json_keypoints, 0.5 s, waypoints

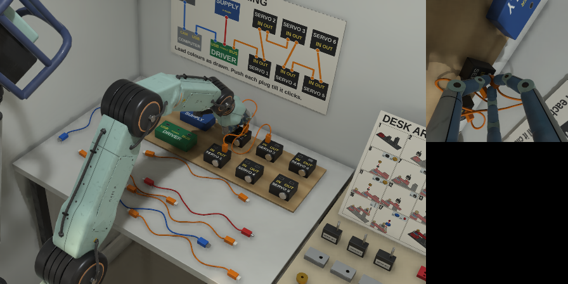R 678 5 73, 65 7 -76, 76 2 65, 15, tips 0 -22 146, 12 -5 143, -11 -5 142. Base. Camera -564 -673 1152, 66 40 -64, 56 -83 5
{"arm": {"points": [600.1, -3.6, 163.6, 664.9, 4.5, 61.4, 691.6, 5.3, 84.5], "thumb": [0.0, -21.8, 146.2], "index": [11.9, -5.0, 143.0], "middle": [-11.3, -4.6, 142.1]}, "base": [0.0, 0.0, 0.000]}

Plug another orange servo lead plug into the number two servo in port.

{"arm": {"points": [601.5, -3.2, 149.7, 662.0, 5.1, 44.0, 696.3, 6.0, 73.3], "index": [-18.3, -9.0, 123.0], "middle": [17.6, -8.7, 122.8]}}
